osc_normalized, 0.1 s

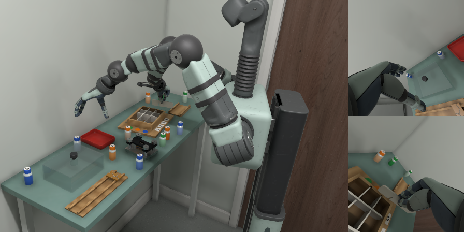R 400 -514 112, -5 -14 -99, -29 -95 15, 0, tips 12 32 105, 20 42 105, 6 44 105, -8 34 50. L 562 29 271, 0 0 -100, -100 0 0, 81, tips 13 10 103, 18 -89 104, 3 -89 105, -11 -90 102. Base. Camera 157 1059 825, 10 -89 -45, -99 -15 8

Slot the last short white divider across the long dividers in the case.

[0.083, 0.118, 0.003, -0.004, 0.007, 0.025, 1.00, 0.000, 0.000, 0.000, 0.000, 0.000, 0.000, 0.000, 0.000, 0.000, 0.000, 0.000, 0.000, 0.000, -0.002, 0.000, 0.000, 0.000, 0.000, -1.00, 0.000, 0.000, 0.000, 0.000, 0.000, 0.000, 0.000, 0.000, 0.000, 0.000, 0.000, 0.000, 0.000, 0.000, 0.000]
